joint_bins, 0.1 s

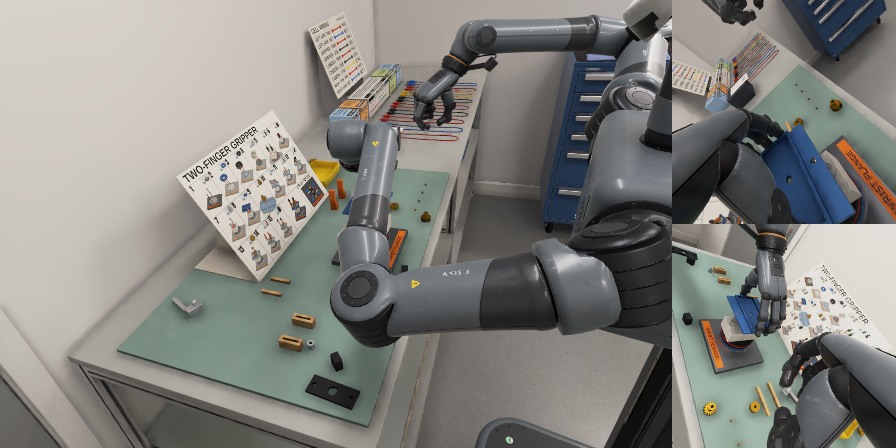R joints 107 117 -94 125 122 -58 -19, 477 -322 252, 0 0 -100, 71 71 0, 11, tips 17 27 108, 26 65 109, 6 44 75, -13 40 66. L joints 65 32 -50 102 76 -70 -10, 550 -92 156, 9 0 -100, -15 99 -1, 96, tips 17 15 121, 30 -110 121, 6 -110 124, -18 -105 121. Torso joints 627. Base. Camera 166 668 660, 45 -70 -55, -87 -48 -9

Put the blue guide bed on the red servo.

128 128 128 128 128 128 128 27 128 128 128 128 128 128 128 128 128 128 128 128 127 128 127 128 127 129 128 249 128 128 128 128 128 128 128 128 128 128 128 128 128 128 128 128
